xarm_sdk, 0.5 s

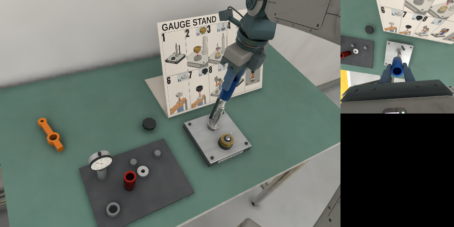R 388 -309 1091, 1 0 -100, -19 -98 0, 30. Base. Camera 280 222 1537, 28 -58 -77, -80 -58 15
arm.set_servo_cartesian([388.0, -308.6, 1091.3, 180.0, -0.4, -11.0])
arm.set_gripper_position(235)
base.move(0.0, 0.0, 0.0)

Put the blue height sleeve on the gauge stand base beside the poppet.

arm.set_servo_cartesian([385.3, -316.4, 1077.4, 180.0, -0.4, -11.8])
arm.set_gripper_position(0)
